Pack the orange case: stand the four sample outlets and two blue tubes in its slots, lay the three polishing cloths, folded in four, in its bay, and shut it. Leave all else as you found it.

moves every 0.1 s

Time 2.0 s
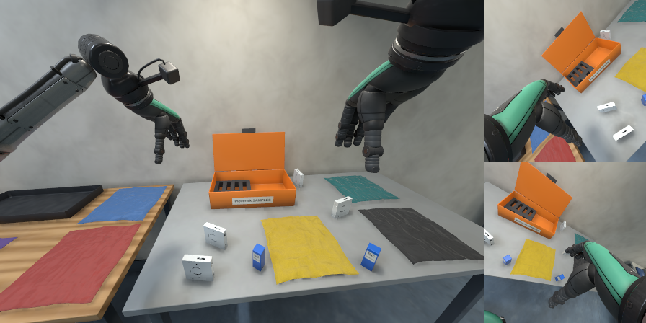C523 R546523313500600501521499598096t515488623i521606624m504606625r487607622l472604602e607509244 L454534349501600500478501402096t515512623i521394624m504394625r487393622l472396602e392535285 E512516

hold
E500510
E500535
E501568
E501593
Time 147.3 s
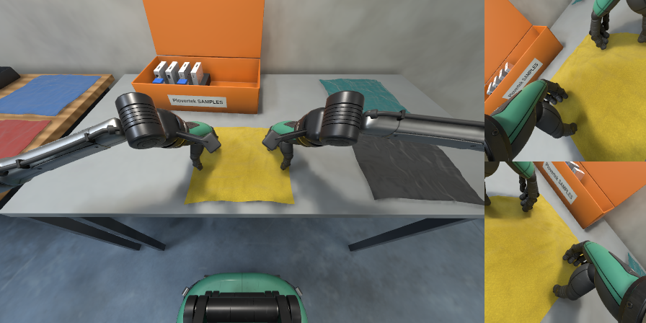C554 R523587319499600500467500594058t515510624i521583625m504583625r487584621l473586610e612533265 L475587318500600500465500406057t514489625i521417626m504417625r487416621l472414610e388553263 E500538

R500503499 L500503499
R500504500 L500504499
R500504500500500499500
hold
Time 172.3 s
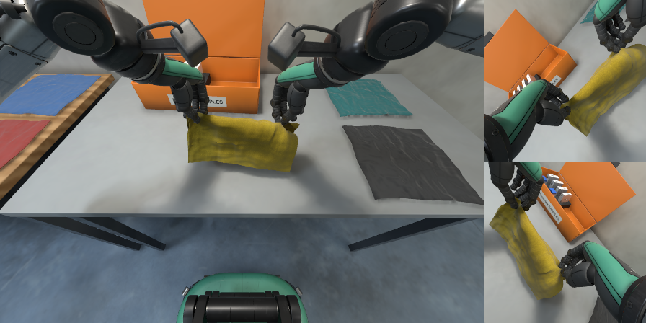C554 R521554317500600499466501594000t515549621i524557624m504555624r488552622l472555609e610522267 L475554319500600499465499406000t516453621i522442625m503447624r487449622l472447609e392542272 E500538

R500492501 L500493500
L500496500
hold
hold
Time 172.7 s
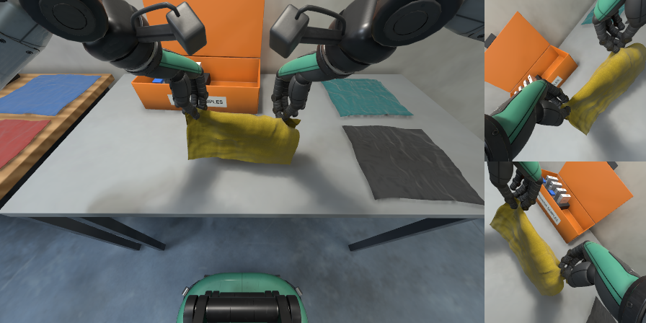C554 R521552317500600499466501594000t515549621i524557624m504555624r488552622l472555609e609521267 L475552319500600499465499406000t516453621i522442625m503447624r487449622l472447609e393541272 E500538

hold
hold
hold
hold
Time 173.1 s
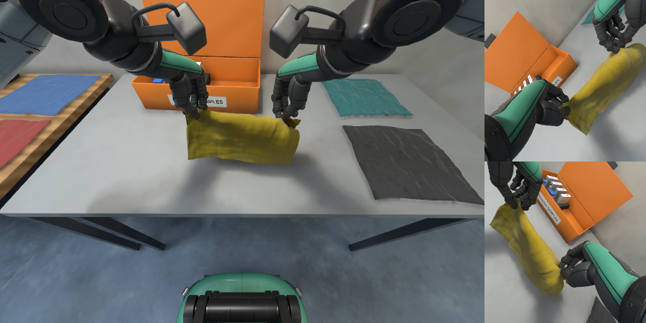C554 R521552317500600499466501594000t515549621i524557624m504555624r488552622l472555609e609521267 L475552319500600499465499406000t516453621i522442625m503447624r487449622l472447609e393541272 E500538

hold
hold
hold
hold
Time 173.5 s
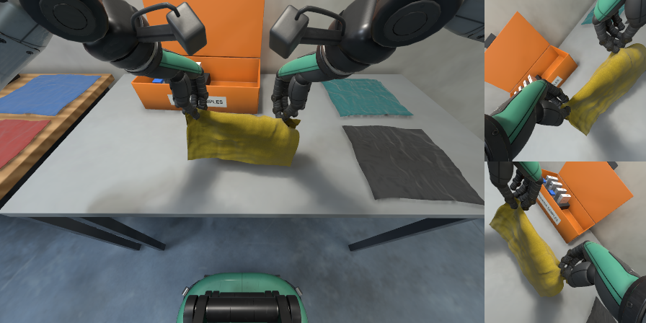C554 R521552317500600499466501594000t515549621i524557624m504555624r488552622l472555609e609521267 L475552319500600499465499406000t516453621i522442625m503447624r487449622l472447609e393541272 E500538

hold
hold
R500501501 L500501500501500500500
R500503502 L500503501
R500506503 L500506503
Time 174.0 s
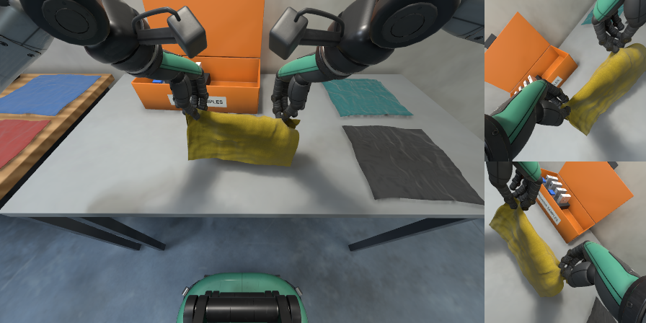C554 R521553318500600499466501594000t515549621i524557624m504555624r488552622l472555609e609522267 L475553319500600500465500406000t516453621i522442625m503447624r487449622l472447609e392541272 E500538

R500508505501500500500 L500509505
R500510507 L500511506
R500511509 L500512507
R499512509 L500512509501499500500
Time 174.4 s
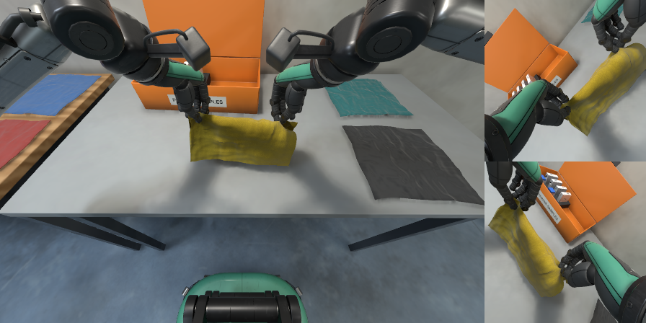C554 R521557321500600500466500594000t515549621i524557624m504555624r488552622l472555609e609523267 L475557321500600500465500406000t516453621i522442625m503447624r487449622l472447609e392543272 E500538

R499512510 L500512510
R500511510e498501502 L500511510
R500510511 L500511510
R500510511501501500500 L500511511
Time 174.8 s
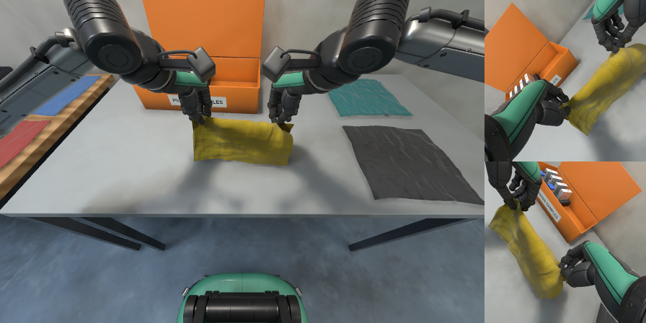C554 R521562325500600500466500594000t515549621i524557624m504555624r488552622l472555609e608525269 L475562326500600501466501406000t516453621i522442625m503447624r487449622l472447609e393545272 E500538

R500511511 L500511511
R501510512 L500510512
R500510511 L500510512
R500510511 L500510511
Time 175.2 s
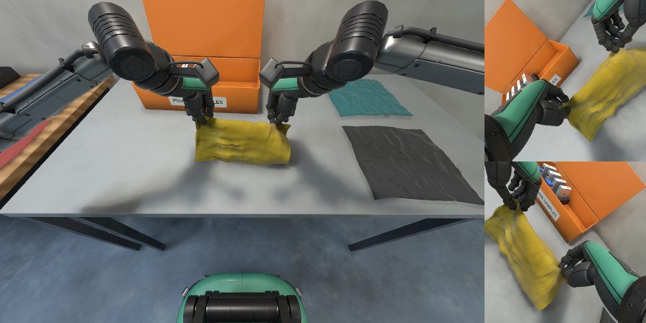C554 R521566330500600500467500594000t515549621i524557624m504555624r488552622l472555609e607527270 L475566330500600501466501406000t516453621i522442625m503447624r487449622l472447609e394547272 E500538

R500511511 L499510511
R500511511 L499510511
R500510511 L500511511
R500510511 L500511511
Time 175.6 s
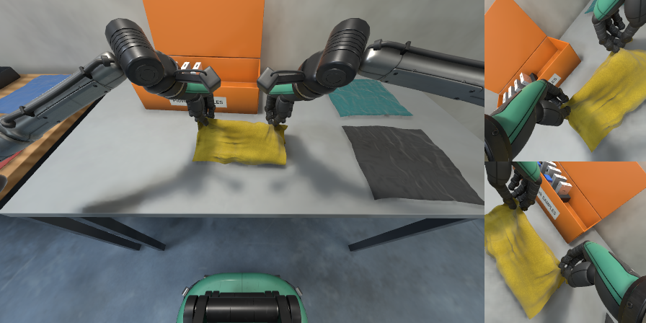C554 R521571334500600500467500594000t515549621i524557624m504555624r488552622l472555609e606529272 L475571335500600500466500406000t516453621i522442625m503447624r487449622l472447609e395549273 E500538

R500510511 L500510511
R500511511 L500510512
R500510511 L500510511
R501511511 L500510511
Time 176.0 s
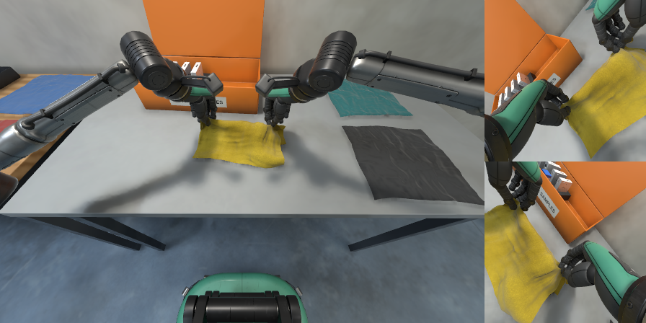C554 R521574339500600500467500594000t515549621i524557624m504555624r488552622l472555609e604531273 L475575339500600500466500406000t516453621i522442625m503447624r487449622l472447609e397551273 E500538

R500510511 L500510511
R500510511 L500510512e503500503
R500510511e495501504 L499510511
R500511511 L500510511
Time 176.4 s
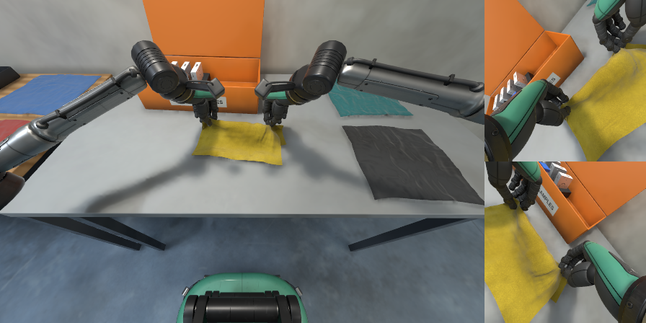C554 R521579344500600500467500594000t515549621i524557624m504555624r488552622l472555609e602532275 L475579345500600500466500406000t516453621i522442625m503447624r487449622l472447609e398551274 E500538

R500509511 L500509511
R500510510 L500509510
R500507509 L500508509
R500505506 L500506506
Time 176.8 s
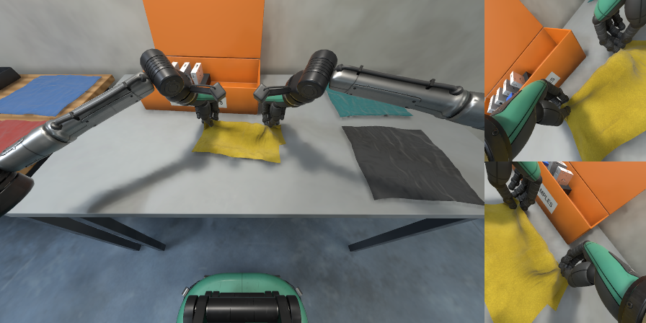C554 R521583348500600500467500594000t515549621i524557624m504555624r488552622l472555609e600534276 L475583349500600500466500406000t516453621i522442625m503447624r487449622l472447609e400552275 E500538

R500503503 L500503504
R500502502
L500500500
hold
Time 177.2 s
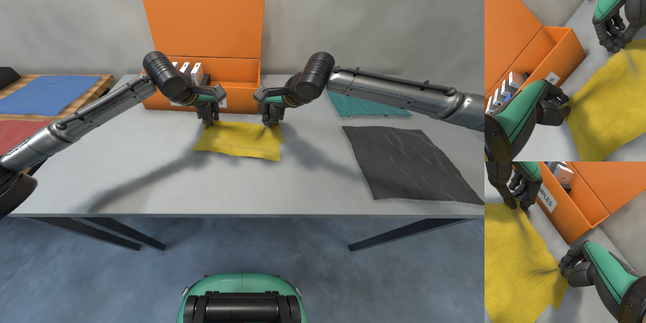C554 R521584349500600501467499594000t515549621i524557624m504555624r488552622l472555609e600534277 L475584350500600501466501406000t516453621i522442625m503447624r487449622l472447609e400553275 E500538

hold
Rt504520489i497486494m500494497r500501500l500501500 Lt503478488i498517493m501506497r500499500l500499500
Rt502506497i497493498m500499499r500505500l500504500 Lt501492496i498509497m501500499r500495500l500495500
Rt501489502i498502500m500504500r500508500l500506500 Lt499509502i499500500m501494501r500491500l500493500
Rt501483504i498504501m500506501r500508500l500506500 L500500500t499515503i499497500m500492501r500491500l500491500
Rt501482504i499504500m500505501l500506500 Lt499516503i499496500m500492501
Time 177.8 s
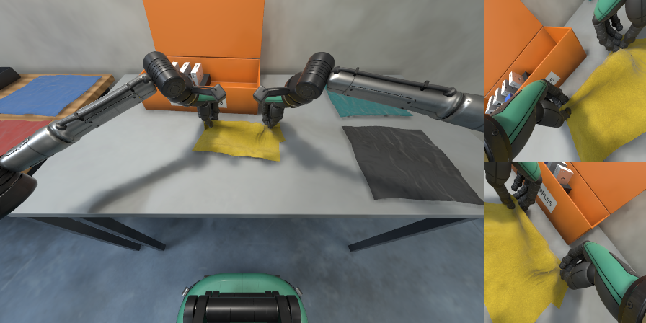C554 R521584349500600501467499594003t515541622i522558625m504559624r488560622l472560609e600534277 L475584350500600501466501406003t516460623i521442625m504442625r487441622l472440609e400553275 E500538

Rt500490502m500503501 Lt499510502i500497500m500496500l500496500
Rt500497500 Lt500503500
Rt500501500
Rt500496500i500505500m500505500r500506500l500506500 Lt500504500i500495500m500495500r500494500l500494500
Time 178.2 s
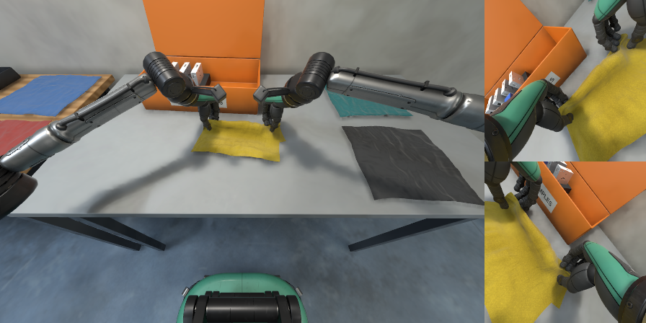C554 R521584349500600501467499594015t515531624i521562625m504562625r488562622l472564609e600534277 L475584350500600501466501406015t515468624i521439625m504438625r487438622l472436609e400553275 E500538

Rt500495500i500506500 Lt500505500i500494500m500494500
Lr500495500l500495500
Rm500502500
hold
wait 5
